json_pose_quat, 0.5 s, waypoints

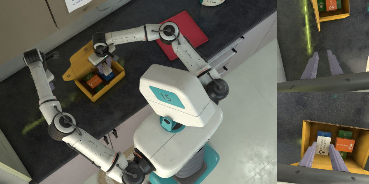R 551 -53 76, 0 0 -100, 2 100 0, 41. L 615 219 191, 0 1 -100, -100 1 0, 30. Base. Camera -130 371 1619, 28 -27 -92, -70 -71 0
{"right": {"position": [0.551, -0.053, 0.076], "rotation": [0.001, 0.008, 1.000, 0.000], "gripper": 0.041}, "left": {"position": [0.615, 0.219, 0.191], "rotation": [0.003, -0.704, 0.710, 0.001], "gripper": 0.030}, "base": [0.000, 0.000, 0.000]}

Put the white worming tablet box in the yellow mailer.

{"right": {"position": [0.551, -0.052, 0.046], "gripper": 0.057}, "left": {"position": [0.614, 0.219, 0.190]}}
